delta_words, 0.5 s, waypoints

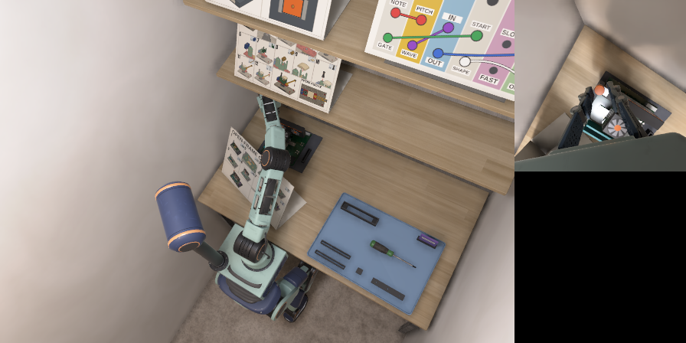R -255 1679 1086, -5 98 18, 96 0 27, 33. Base. Camera 1800, -18 89 42, 98 19 0

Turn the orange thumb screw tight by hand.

R right 0 tipaway 3 ccw 65 tipright 12
